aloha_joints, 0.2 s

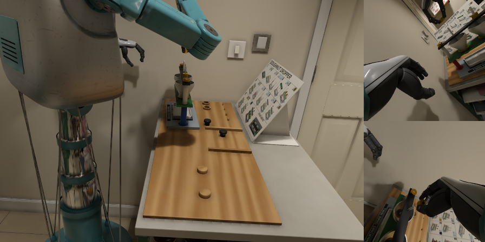R joints 61 26 -54 102 47 -83 29, 506 -71 309, -1 -1 -100, 86 50 -1, 13, tips 15 34 124, 22 61 125, 4 62 125. L joints 4 43 -25 126 20 -44 23, 439 182 212, 38 -17 -91, -82 39 -42, 39, tips 15 -20 125, 21 -73 126, 4 -74 125. Torso joints 489. Base. Camera -442 -932 532, 68 61 -41, 69 -72 7
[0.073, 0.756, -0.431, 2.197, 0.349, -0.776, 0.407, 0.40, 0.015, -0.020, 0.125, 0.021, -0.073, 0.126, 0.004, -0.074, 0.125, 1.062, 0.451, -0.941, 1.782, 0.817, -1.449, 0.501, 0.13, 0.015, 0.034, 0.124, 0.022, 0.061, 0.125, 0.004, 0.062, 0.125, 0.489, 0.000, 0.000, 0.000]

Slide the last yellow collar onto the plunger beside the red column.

[0.072, 0.758, -0.430, 2.196, 0.351, -0.773, 0.407, 0.41, 0.015, -0.020, 0.125, 0.021, -0.074, 0.125, 0.004, -0.074, 0.125, 1.020, 0.447, -0.959, 1.760, 0.776, -1.392, 0.493, 0.00, 0.016, 0.046, 0.120, 0.021, 0.054, 0.122, 0.004, 0.057, 0.123, 0.489, 0.000, 0.000, 0.000]
